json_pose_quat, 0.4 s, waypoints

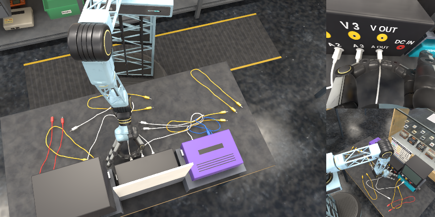R 766 54 35, 77 15 -62, 25 -96 9, 0, tips 0 -14 158, 30 109 169, 0 9 159, -30 109 170. Base. Camera 1095 138 1374, -41 5 -91, 0 100 6
{"arm": {"position": [0.766, 0.054, 0.035], "rotation": [0.017, -0.889, -0.135, -0.437], "gripper": 0.000, "thumb": [0.000, -0.014, 0.158], "index": [0.030, 0.109, 0.169], "middle": [0.000, 0.009, 0.159], "ring": [-0.030, 0.109, 0.170]}, "base": [0.000, 0.000, 0.000]}

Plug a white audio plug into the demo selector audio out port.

{"arm": {"position": [0.756, 0.050, 0.031], "rotation": [0.018, -0.881, -0.137, -0.452], "gripper": 0.014, "thumb": [0.000, -0.020, 0.158], "index": [0.030, 0.122, 0.159], "middle": [0.000, 0.018, 0.160], "ring": [-0.030, 0.122, 0.159]}}
